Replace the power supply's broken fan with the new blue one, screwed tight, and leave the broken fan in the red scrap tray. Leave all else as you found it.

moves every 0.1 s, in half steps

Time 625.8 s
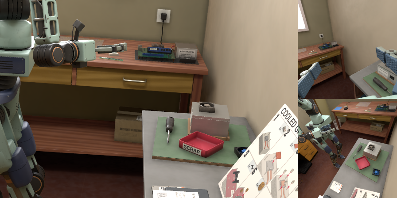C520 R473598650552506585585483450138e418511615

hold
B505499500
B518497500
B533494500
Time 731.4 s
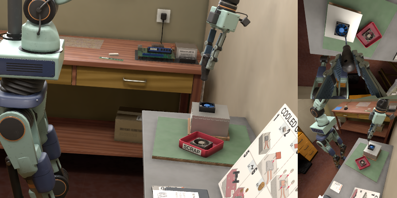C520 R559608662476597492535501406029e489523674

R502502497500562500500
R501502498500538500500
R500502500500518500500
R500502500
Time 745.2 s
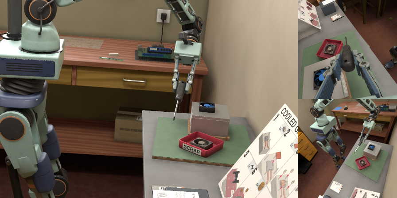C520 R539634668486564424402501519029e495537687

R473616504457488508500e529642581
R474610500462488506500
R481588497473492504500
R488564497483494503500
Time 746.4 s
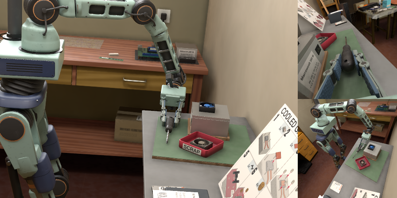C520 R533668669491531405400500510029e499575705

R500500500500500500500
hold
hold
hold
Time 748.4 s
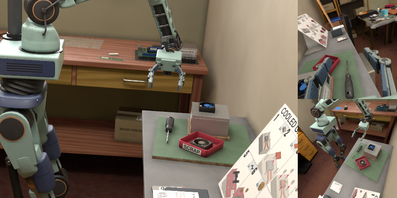C520 R525633669491531405400500509089e493541701

hold
hold
hold
hold
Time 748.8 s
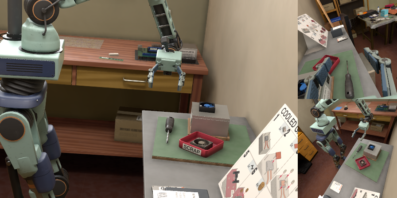C520 R525633669491531405400500509089e493541701

hold
hold
hold
hold
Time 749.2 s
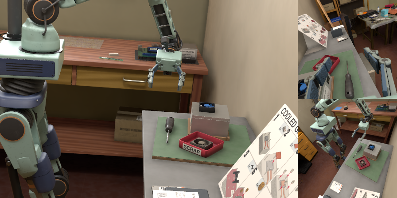C520 R525633669491531405400500509089e493541701

done
